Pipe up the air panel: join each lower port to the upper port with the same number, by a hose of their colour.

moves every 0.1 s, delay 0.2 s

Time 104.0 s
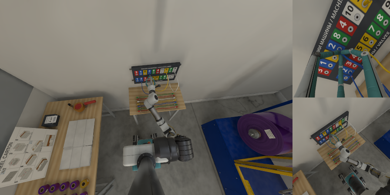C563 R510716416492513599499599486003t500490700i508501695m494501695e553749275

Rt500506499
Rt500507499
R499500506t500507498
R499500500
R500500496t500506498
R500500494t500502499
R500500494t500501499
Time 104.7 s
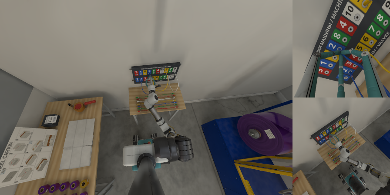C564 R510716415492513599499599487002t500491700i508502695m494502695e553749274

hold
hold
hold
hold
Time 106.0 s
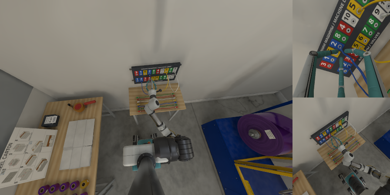C564 R512714398493514599498599486023t500483699i516509700m484509700e555751261

R517504430494516505500
R527518443492522508500
R535532459491528510500e466495452
R541544477491532509500e465495471
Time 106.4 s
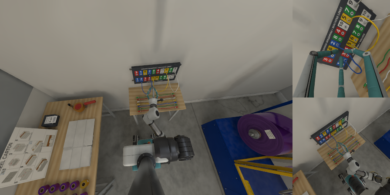C564 R517712374503519598493598481021t500483699i515509700m486508700e551753242

R543551492491535506500e471497494
R544554503491536501500e471499514
R543555511490536498500e469500529
R542555517487534497500e476501547
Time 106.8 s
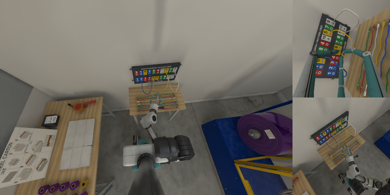C564 R532725364532530590476594477021t500483699i515509700m486508700e541752230

R541555522485533498500e479500559
R540554528483530504500e477495567
R536553535484528510500e472490571
R527549544487524516500e482486577
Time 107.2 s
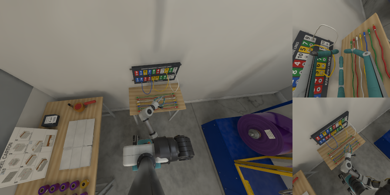C564 R548745367564539566469592476021t500483699i515509700m486508700e533752243

R520545551490520518500e491481581
R518538556493517517500e498477579
R520532556495514514500
R525523549497511509500
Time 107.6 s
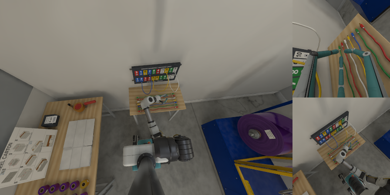C564 R560763378573557538450582474021t500483699i515509700m486508700e527748267

R529516539498507506500
R524508524499504503500
R514503512
R505500504
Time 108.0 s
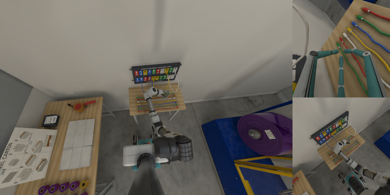C564 R567773393570567524437574478021t500483699i515509700m486508700e528740288

hold
hold
hold
hold
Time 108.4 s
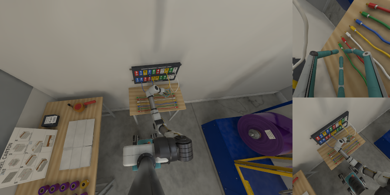C564 R571775397569568523435573479021t500483699i515509700m486508700e530739291

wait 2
R505503501500501500500
R511509504500502500500
R516514506
R516517506500502500500
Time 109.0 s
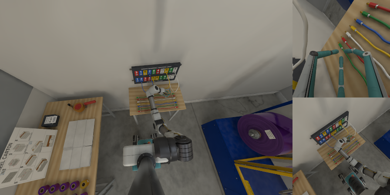C564 R572775397569568523435573479021t500483699i515509700m486508700e530739291

R511518503500502500500
R504518501
R500513499
hold
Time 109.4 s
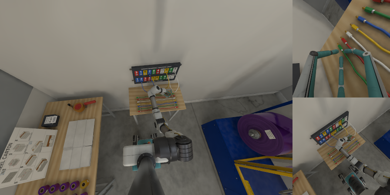C564 R576781399570568521435573480021t500483699i515509700m486508700e533738294

hold
Rm499502500
R500501499
Ri499503500
Rt500508500i474488489m525487489
hold
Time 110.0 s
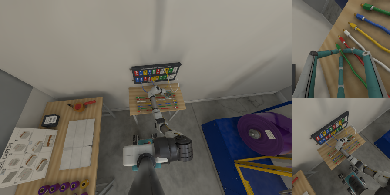C564 R576783399570568521435573481020t500483699i515506699m486507699e533738294

Rm519490491
hold
hold
hold
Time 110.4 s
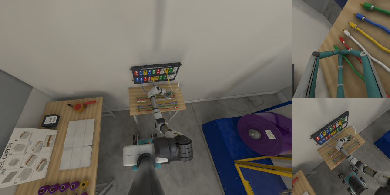C564 R577784399570568521435573481004t500488700i507499696m494499695e533738294

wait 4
R497488499
R494477498
R491468498
R490467498
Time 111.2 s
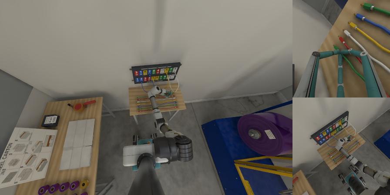C564 R576783399570568521435573481004t500488700i507499696m494499695e533738294

R492476499
R496486499
R498494499
hold
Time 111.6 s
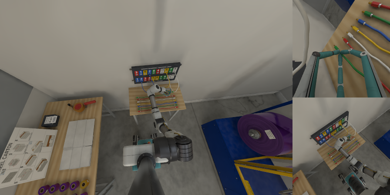C564 R574774399570568521434573481004t500488700i507499696m494499695e531737294

hold
hold
R499496489499496500500
R499494477499492499500
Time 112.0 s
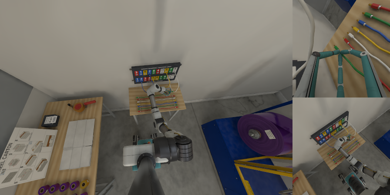C564 R574773398570568521435573481004t500488700i507499696m494499695e531737294

R499490462497487498500
R498486451495483496500
R495479443492480492500
R491472439491478487500e512524435
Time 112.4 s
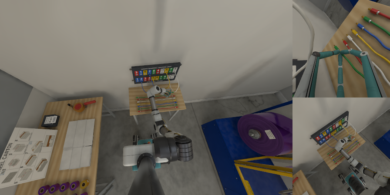C564 R573772393569568526437573475004t500488700i507499696m494499695e532741287

R484460441496478481500
R478450446504478477500
R474442456514478478500
R473440464521477483500
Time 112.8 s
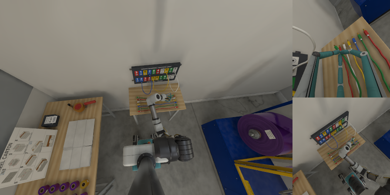C564 R571763376569562537454577456004t500488700i507499696m493499695e535750266

R474440473522474492500
R476443480519470499500
R479450488512468504500
R482458496505468506500
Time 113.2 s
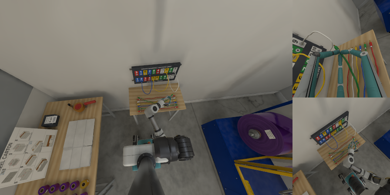C564 R563743365566539565483591463004t500488700i507499696m493499695e548753245

R485469505500470506500
R488478513496474504500
R491488518494478503500
R493494522492481503500
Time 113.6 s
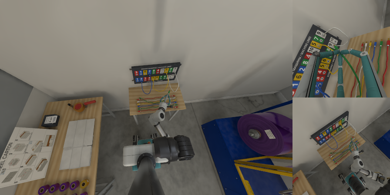C564 R555728365536535586489594467004t500488700i507500696m493499695e564751236

R495500524491483503500
R496503526490484502500
R497507528489485502500
R498510531488486501500
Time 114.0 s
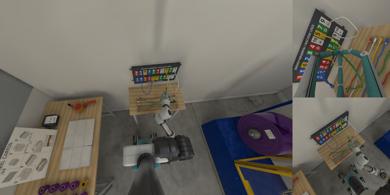C564 R551726372514542589495591458004t500488700i507500696m494499695e576749245

R497514539488486501500e524485543
R496518548489487500500e517485546
R493524558493490500500e505488544
R492528563e495492541
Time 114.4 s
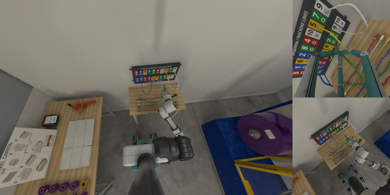C564 R549730382499554584501584446004t500488700i507499696m494499695e585745257

R491529560e488495535
R492524551e487496529
R495515533500500500500e491497519
R497507516
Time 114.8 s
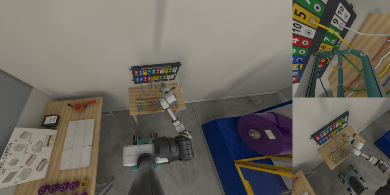C564 R546740401492559580506581441004t500488700i507499696m494499695e584742271

R499502505
hold
hold
hold
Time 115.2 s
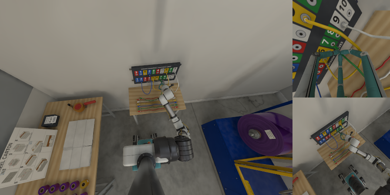C564 R545744410492559580506581441004t500488700i507499696m494499695e582741276

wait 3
R499496501
R499494502
R499495503
R498498503
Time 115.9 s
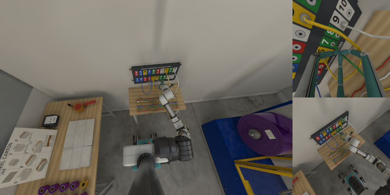C564 R545744410492559580506581441004t500488700i507499696m494499695e582741276

R498500503
R497501504
R497500505
R497499506
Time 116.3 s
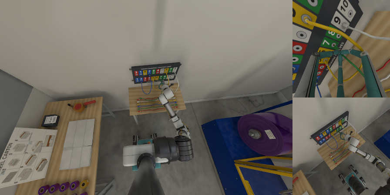C564 R545744412492559580506581441004t500488700i507499696m494499695e581741278

hold
hold
hold
R499501501507500501500
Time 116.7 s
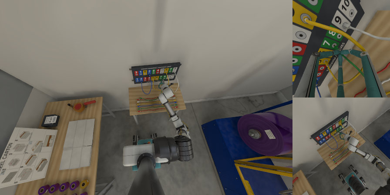C564 R545744413492559580506581441004t500489700i507500696m494500695e581740279

R499503501513500502500e496511474
R499506500518500502500
R499505501521500502500
R499506502521500502500
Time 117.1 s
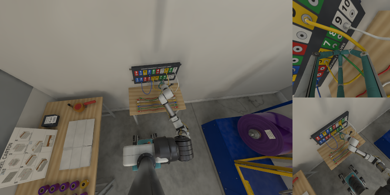C564 R545744414491555583505584445003t500489700i507500696m494500695e581742276

R499506502522500502500e475516464
R499505501522499502500e467516467
R498505502520499502500e461515472
R498504506515500502500e468510486
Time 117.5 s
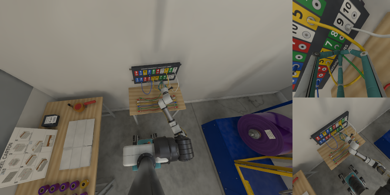C564 R545745415491535593503594465003t500489700i507500696m494500695e576747265

R498502511e480505500
R498500514e490501509
R497498515e495499513
R498498513e497498512
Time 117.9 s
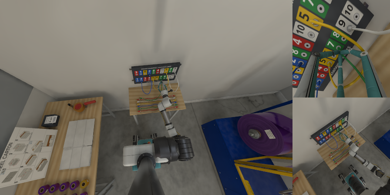C564 R545746417490518598501598482003t500489700i507500695m494500695e566751259

R498498510e499498509
R498498509e500499508
Re500499508
hold
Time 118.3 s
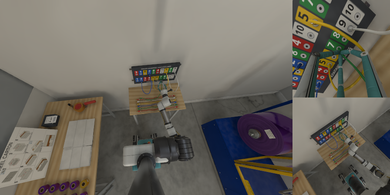C564 R544746419490517598501599483003t500489699i507500695m494500695e564751261

hold
R499498502
R500498496
R500498494
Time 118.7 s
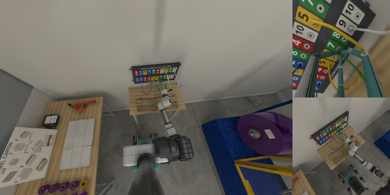C563 R544745420490517598501599483003t500490699i507501695m494501695e564751261

R500499494
hold
hold
R499499497
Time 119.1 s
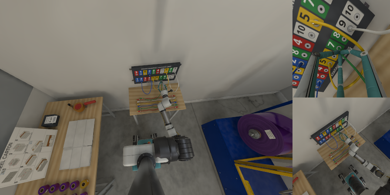C564 R545745416490517598501599483003t500489700i507499695m494499695e565751258

hold
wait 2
Rt500494499i506509503m493509504
Ri508510504m492510505
Rt500495500m492510504
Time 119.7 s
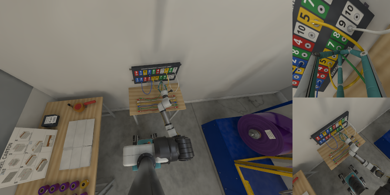C564 R545745416490517598501599483004t500488700i507499696m494498695e565751257

hold
Ri502502500m498501500
hold
Ri501501500
